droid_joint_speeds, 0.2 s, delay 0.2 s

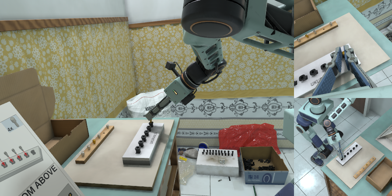R joints 154 -67 102 140 138 66 76, 453 -298 85, 66 -38 -65, -50 -87 0, 9. Torso joints 282. Base. Camera 456 513 396, 1 -96 -29, -99 2 -11

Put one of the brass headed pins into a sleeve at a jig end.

[0.00, -0.01, 0.02, -0.01, 0.01, 0.00, 0.00, 1.00, 0.000, 0.000, 0.000, 0.00]
